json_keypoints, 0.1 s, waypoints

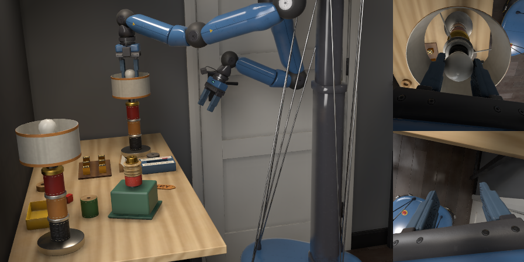R 373 -164 174, 49 9 -87, 49 -85 19, 68. L 681 -56 341, 0 0 -100, -100 6 0, 44. Base. Camera 407 2036 659, 1 -96 -26, -100 1 -4
{"right": {"points": [314.5, -174.7, 277.7, 352.0, -126.7, 165.3, 394.9, -201.4, 182.0]}, "left": {"points": [681.1, -55.7, 461.3, 649.2, -54.0, 341.4, 712.7, -57.6, 341.3]}, "base": [0.0, 0.0, 0.000]}

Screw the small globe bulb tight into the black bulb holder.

{"right": {"points": [314.7, -175.2, 277.5, 352.3, -126.8, 165.2, 395.3, -202.1, 182.0]}, "left": {"points": [682.0, -56.8, 459.8, 664.2, -31.7, 339.9, 699.3, -81.6, 339.8]}, "base": [-0.4, -0.4, 0.000]}
